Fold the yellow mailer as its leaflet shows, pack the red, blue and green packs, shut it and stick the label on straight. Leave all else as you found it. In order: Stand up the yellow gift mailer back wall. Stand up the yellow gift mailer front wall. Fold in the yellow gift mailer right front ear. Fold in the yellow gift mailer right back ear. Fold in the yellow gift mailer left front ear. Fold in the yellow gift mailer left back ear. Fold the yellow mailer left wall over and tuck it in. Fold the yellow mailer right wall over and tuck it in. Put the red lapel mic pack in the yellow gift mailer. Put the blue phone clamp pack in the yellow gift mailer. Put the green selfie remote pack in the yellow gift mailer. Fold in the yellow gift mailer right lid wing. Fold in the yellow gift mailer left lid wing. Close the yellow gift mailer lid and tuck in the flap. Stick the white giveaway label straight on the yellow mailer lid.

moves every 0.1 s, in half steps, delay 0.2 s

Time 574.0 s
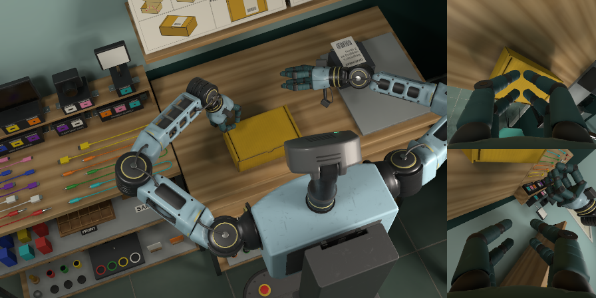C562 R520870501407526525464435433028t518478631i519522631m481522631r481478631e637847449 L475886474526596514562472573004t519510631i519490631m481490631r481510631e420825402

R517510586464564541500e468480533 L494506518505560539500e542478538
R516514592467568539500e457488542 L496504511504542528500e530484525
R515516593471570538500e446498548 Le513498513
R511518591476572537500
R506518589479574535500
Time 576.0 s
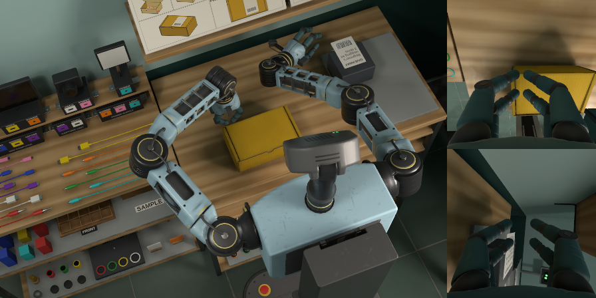C562 R543888550566520572513402515028t518478631i519522631m481522631r481478631e567858466 L473887479502599510593495535005t519510631i519489631m481489631r481510631e429822411

hold
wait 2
R503496498 L502498496
hold
hold
R502498496
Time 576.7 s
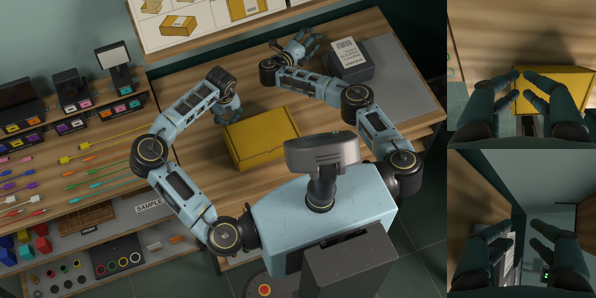C562 R543888550566520572513402515028t518478631i519522631m481522631r481478631e567858466 L473887479502599510593495535005t519510631i519489631m481489631r481510631e429822411

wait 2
R505498496
R510498497500502500500 B500501502
R520498497 B501503504
R530498496500504500500 B502504507
R540498496500504500500 B502506509
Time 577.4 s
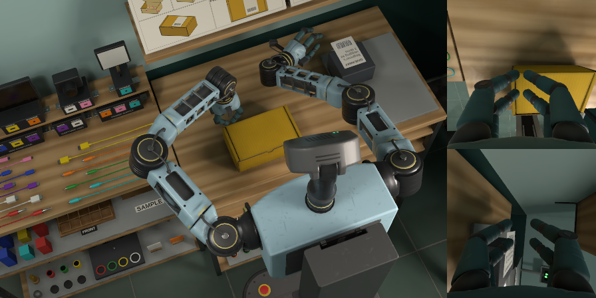C562 R543887549566520572514402515028t518478631i519522631m481522631r481478631e568858466 L473887478501599510593495535005t519510631i519489631m481489631r481510631e428822411

R549498497500506500500 B502507511
R559498494500506500500 B503508513
R568496492500508500500 B504509515
R578498495500508500500 B504510517
R583500496500510500500 B504512519
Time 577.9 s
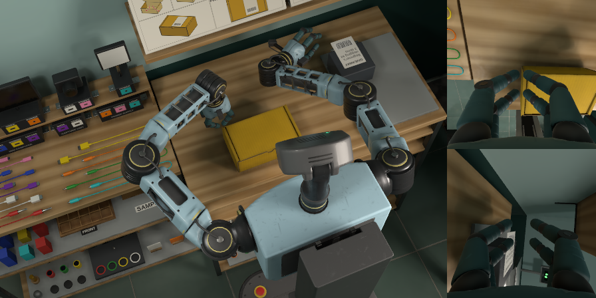C562 R542887549566521572514402516028t518478631i519522631m481522631r481478631e569859469 L465887476501599510592495539005t519510631i519489631m481489631r481510631e424822407

R592498494502510499500e571492506 B504512520
R596498493502510499500 B505513521
R602498494500512500500 B505514523
R606500493500512500500 B505515524
R609498493500512500500 B505515524
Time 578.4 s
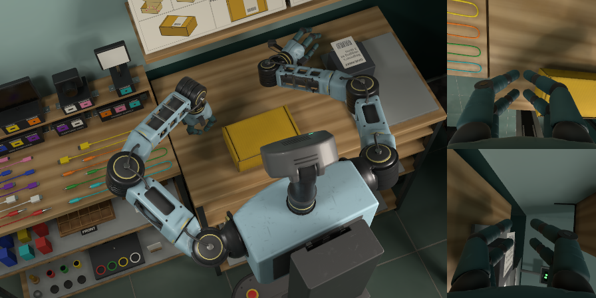C562 R542887549565520573513402515028t518478631i519522631m481522631r481478631e572858474 L451887470500599511589495545005t519510631i519489631m481489631r481510631e415822399

R611496492500512500500 B506515524
R613498492500514500500 B506515525
R613500492500514500500e574488487 B506515525
R613498492500514500500e573484486 B505515525
R612498493500512500500e573482483 B505515524
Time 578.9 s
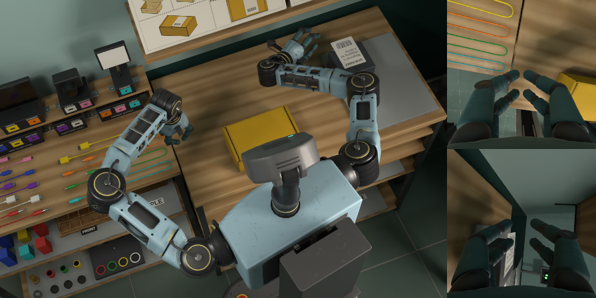C562 R542887549565521573514402516028t518478631i519522631m481522631r481478631e572857476 L433887462499599510584495553005t519510631i519489631m481489631r481510631e404822388

R609496493500512500500 B505515523
R605498494500512500500 B505514523
R599498493500512500500 B505513522
R593498493502510499500 B505512521
R588498495502510499500 B505512519
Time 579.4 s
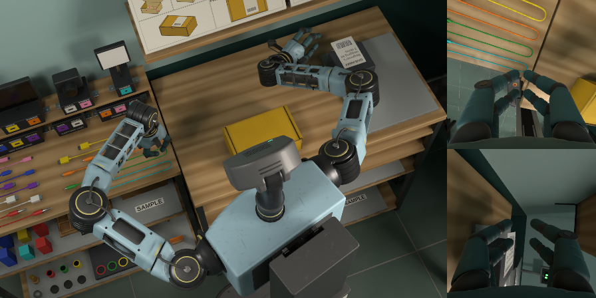C562 R542887549565521573514402516028t518478631i519522631m481522631r481478631e571854475 L417887453499599510580495560005t519510631i519489631m481489631r481510631e395822376

R580498495500510500500 B504511517
R572498494500508500500 B503510515
R565496495500508500500 B503508514
R558498495500506500500 B503507512
R546500497 B502506510
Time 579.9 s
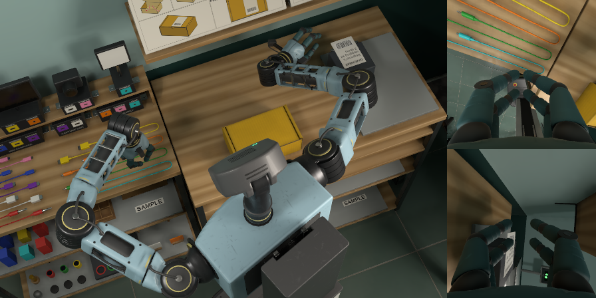C562 R542887550566520572514402515028t518478631i519522631m481522631r481478631e569851473 L407887446498599510576495565005t519510631i519489631m481489631r481510631e388822366

R536500497500504500500 B502504507
R525498496 B501503505
hold
R506498498
hold
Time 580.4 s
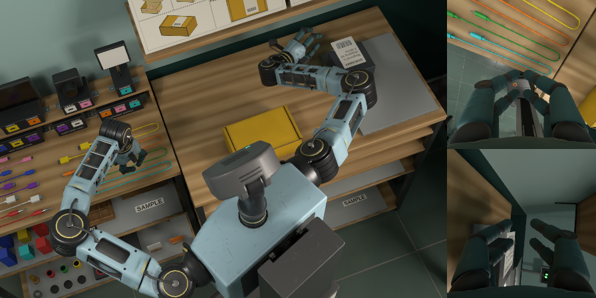C562 R543888550566520572514402515028t518478631i519522631m481522631r481478631e568849472 L401887441498599510574495567005t519510631i519489631m481489631r481510631e385822362

hold
hold
hold
R507516502500514503500
R515536506497528505500
R520548510495538507500
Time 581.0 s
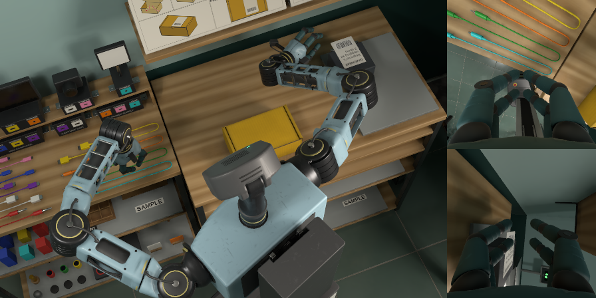C562 R544887550566520572514402515028t518478631i519522631m481522631r481478631e568849472 L401887441497599510574495567005t519510631i519489631m481489631r481510631e385822361

R521546511495540507500
R523534510497536505500
R523524507498532504500
R526514507498528501500
R525508509500524500500
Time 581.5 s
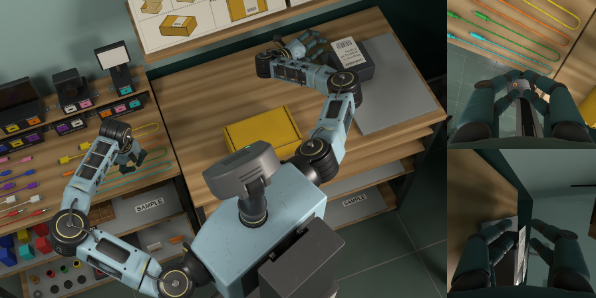C562 R548896552580525555520403514028t518478631i519522631m481522631r481478631e558854476 L401887441497599510574495567005t519510631i519489631m481489631r481510631e385822361

R518502506500516500500
hold
hold
hold
hold
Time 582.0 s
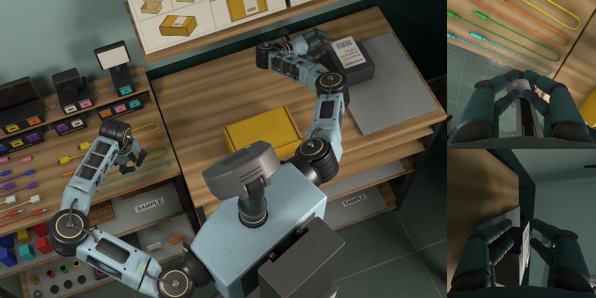C562 R553899554588526539524403511028t518478631i519522631m481522631r481478631e551857477 L401887441497599510574495567005t519510631i519489631m481489631r481510631e385822361

hold
R515498503500504500500t500506500i500495500m500495500r500505500
R531498511500508500500
R545496515500510500500i500495500m500495500
R548496516502512499500t500503499i500495499m500495499r500504499
R547496514503512500500t500501500i500499500m500499500r500501500
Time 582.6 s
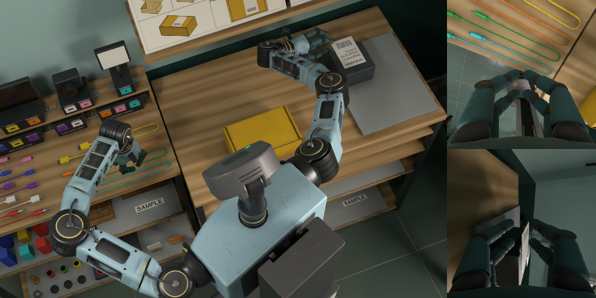C562 R555899554589526537524403510021t518482631i519519631m481519631r481481631e550857477 L401887441497599510574495567005t519510631i519489631m481489631r481510631e385822361

R544496514501510502500
R529496508500506500500t500499500
R517496502
hold
hold
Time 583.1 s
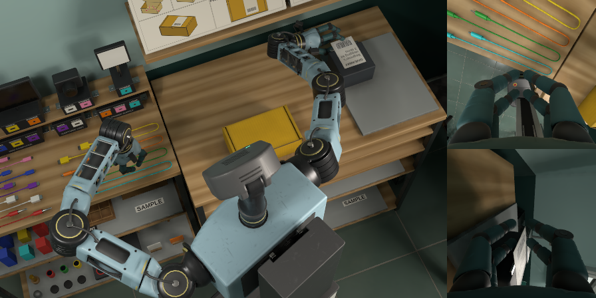C562 R565899558592526530525403508016t518484631i519516631m481516631r481483631e548858477 L401887441497599510574495567005t519510631i519489631m481489631r481510631e385822361

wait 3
R499498496
hold
hold
Rt500505500i500495500m500495500r500504500
hold
Ri500495500m500495500r500504500
Rt500505500i500495500m500495500r500504500
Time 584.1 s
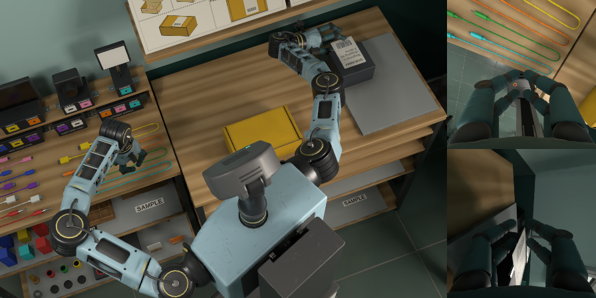C562 R565899558592526530524403508012t518486631i519514631m481514631r481485631e548858477 L401887441497599510574495567005t519510631i519489631m481489631r481510631e385822361

Rt500505500i500495500m500495500r500504500
Rt500505500i500495500m500495500r500504500
Rt500505500i500495500m500495500r500504500
Rr500504500
R499496496m500499500r500505500
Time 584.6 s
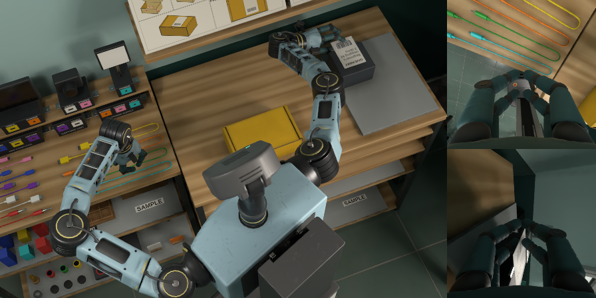C562 R565899558592526530524403508000t518493631i519508631m481507631r481490631e548858477 L401887441497599510574495567005t519510631i519489631m481489631r481510631e385822361

Rt500503498i500494497m500495498r500504498
Rt500503498r500504498
R500498497m500494497
Rr500504498
hold
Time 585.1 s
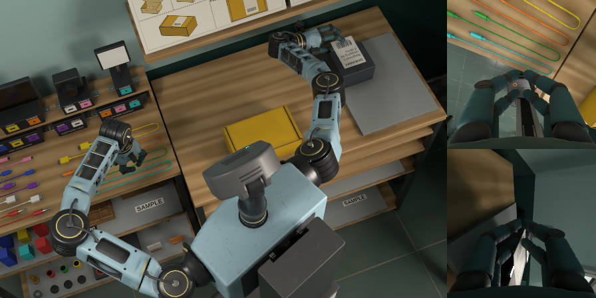C562 R565898558592526530524403508000t518494631i519507631m481506632r481492631e548858477 L401887441497599510574495567005t519510631i519489631m481489631r481510631e385822361

hold
R499490496508500501500
R499482493517500502500
R501478492524502504500
R501476492525502503500t500502499i500495498
R501476492525502503500
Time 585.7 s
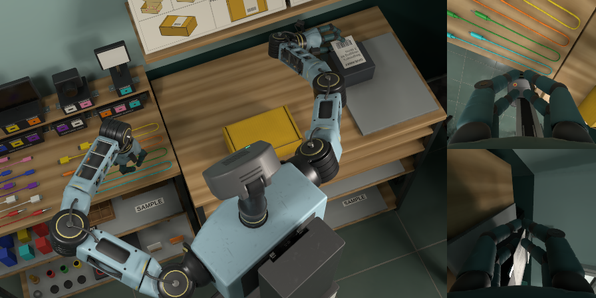C562 R565897558592525531525403504000t518494631i519506631m481506631r481492631e549858477 L401887441497599510574495567005t519510631i519489631m481489631r481510631e385822361

R499476493525500503500
R501476492525502503500i500496498
R501476492526502500500
R501474492526502500500
R499472493526500497500e509492498
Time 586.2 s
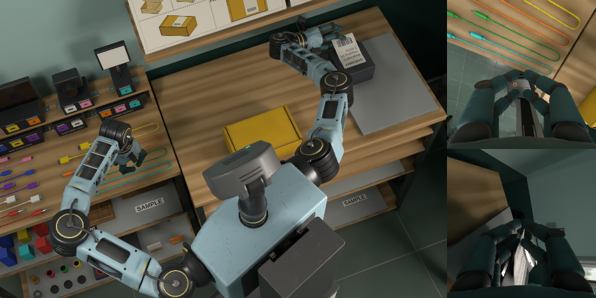C562 R566893557591521535528405485000t518494631i519506631m481505631r481492631e554856476 L401887441497599510574495567005t519510631i519489631m481489631r481510631e385822361

R501468492526498495500e510488500
R500464490527498492500i500496498
R495460491520492487500
R487456493512486483500
R475452491503476478500
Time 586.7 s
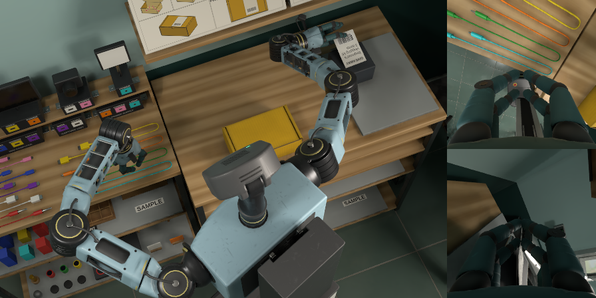C562 R566887556592512538525409467000t518494631i519507631m481505631r481492631e557854476 L401887441497599510574495567005t519510631i519489631m481489631r481510631e385822361

R465454492496468475500
R456458483490458477500t500502499
R451466477486450483500
R448470472483446488500
R451474470484448490500
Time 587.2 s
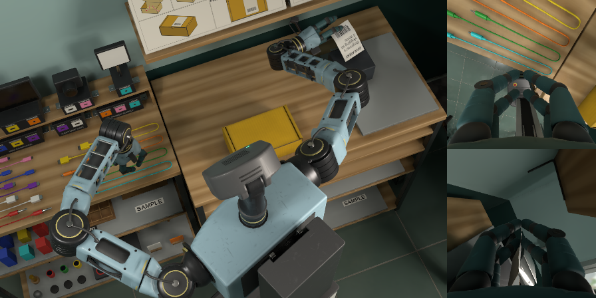C562 R560877555583498555518407469000t518494631i519507631m481505631r481492631e564850473 L401887441498599510574495567005t519510631i519489631m481489631r481510631e385822361

R464482477489464493500
R482492486495480497500
hold
hold
hold
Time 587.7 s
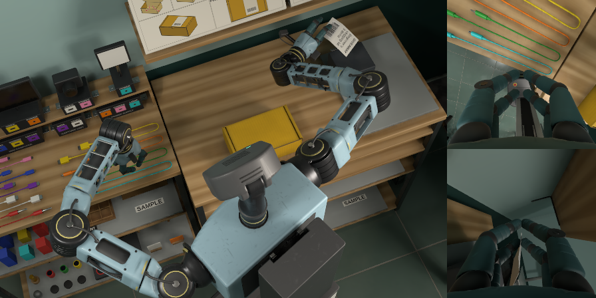C562 R550872551561500579519403485000t518494631i519507631m481505631r481492631e576845467 L401887441497599510574495567005t519510631i519489631m481489631r481510631e385822362

Rt500501499
R500496497i500497498
R498496497
R492498499t500502499i500497498 B500499498
R483498498 B499498496
